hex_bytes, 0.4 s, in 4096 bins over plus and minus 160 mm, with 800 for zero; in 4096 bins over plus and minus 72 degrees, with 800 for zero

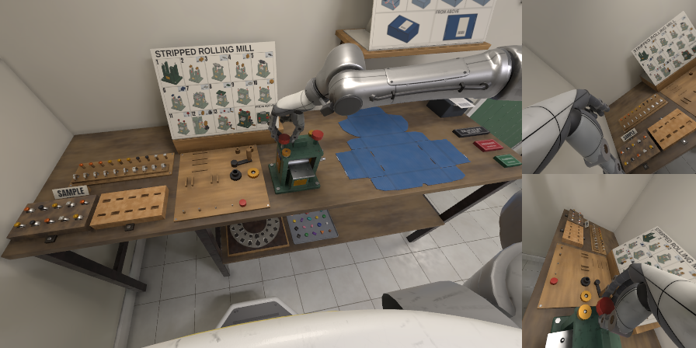R 71 401 459, 1 100 -1, -92 2 39, 25, tips 15 30 134, 26 72 135, 6 69 135, -11 45 61. L -569 153 219, 0 100 0, 16 0 -99, 104, tips 9 10 133, 25 -112 135, 6 -113 135, -11 -113 131. Base. Head -9 51. Camera 598, 0 78 62, 100 0 0

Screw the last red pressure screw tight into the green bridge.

7F27FE8017F8804CEDE8B8008008008008008008008008008008137FD8098017FC800800800000800800800800800800800800800800800800800800800800800
